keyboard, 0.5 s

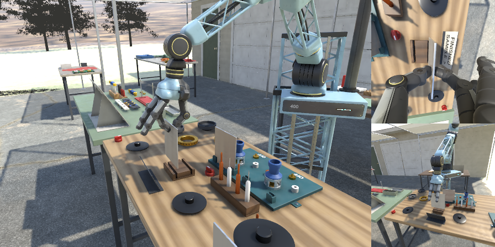R -63 309 842, -13 99 -6, -91 -14 -40, 0, tips 0 -13 173, 30 102 174, 0 7 174, -30 103 173. Base. Camera 1362, -1 33 94, 100 3 0

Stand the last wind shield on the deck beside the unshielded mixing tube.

> d81 r89 s41 i1 q1 index 0 -5 1 ring 0 4 -3
